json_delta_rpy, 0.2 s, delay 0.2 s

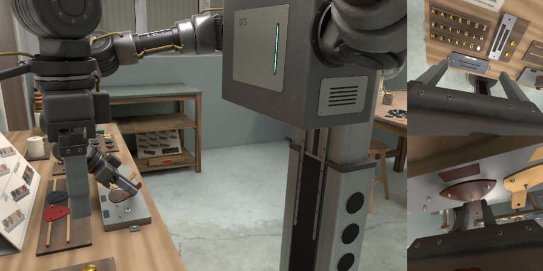R 390 -214 30, -71 3 -71, -4 -100 0, 26. L 536 250 272, 0 0 -100, 0 -100 0, 110. Base. Camera 539 656 450, -38 -88 -29, -92 39 1

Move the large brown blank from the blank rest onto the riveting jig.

{"right": {"position": {"x": 0.2, "y": 0.4, "z": 0.3}, "rotation": {"roll": 0.2, "pitch": 0.0, "yaw": 0.0}, "grip": 0.38}}
